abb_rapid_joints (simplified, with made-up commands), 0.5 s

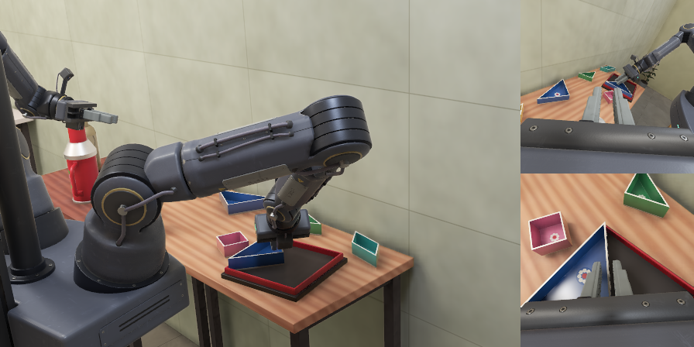R joints 54 60 41 118 43 -13 50, 473 -174 721, 48 47 -74, 70 -71 0, 16. L joints 42 30 -1 95 54 89 55, 440 304 965, 31 -93 -19, -91 -35 24, 16. Torso joints 454. Camera -597 -1005 1375, 73 59 -34, 61 -79 -7
T_ROB_R: MoveAbsJ [54.0,59.8,40.9,118.0,43.2,-12.7,50.1], v10, fine, tool0;
T_ROB_R: g_MoveTo 16.0;
T_ROB_L: MoveAbsJ [42.3,30.3,-1.3,95.4,53.8,89.0,55.1], v10, fine, tool0;
T_ROB_L: g_MoveTo 16.4;
Set_torso [453.8];

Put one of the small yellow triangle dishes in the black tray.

T_ROB_R: MoveAbsJ [52.4,46.9,37.0,120.0,49.2,-2.3,50.6], v150, fine, tool0;
T_ROB_L: MoveAbsJ [38.6,29.8,-3.0,96.9,51.1,77.4,53.3], v80, fine, tool0;
